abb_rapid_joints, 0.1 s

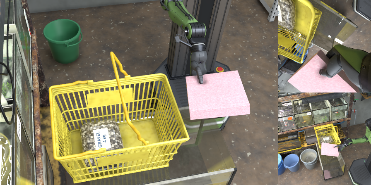R joints -17 6 122 -51 -167, 476 -220 790, 99 -10 1, 2 7 -100, 20, tips 16 27 125, 21 62 125, 4 63 125, -13 65 122. Torso joints 639. Camera 1329 -681 1799, -64 16 -75, 21 98 3
MoveAbsJ [-16.8,6.3,121.7,-51.3,-167.2], vmax, fine, tool0;
g_MoveTo 20.3;
Set_thumb [15.7,27.0,124.6];
Set_index [20.7,61.9,125.1];
Set_middle [3.9,62.8,124.9];
Set_ring [-12.8,65.3,121.5];
Set_torso [638.6];

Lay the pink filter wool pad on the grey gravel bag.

MoveAbsJ [-17.5,13.4,125.3,-55.5,-156.6], vmax, fine, tool0;
g_MoveTo 5.8;
Set_thumb [16.7,46.7,118.6];
Set_index [20.3,52.0,122.1];
Set_middle [4.0,59.4,123.7];
Set_ring [-12.3,62.7,121.2];
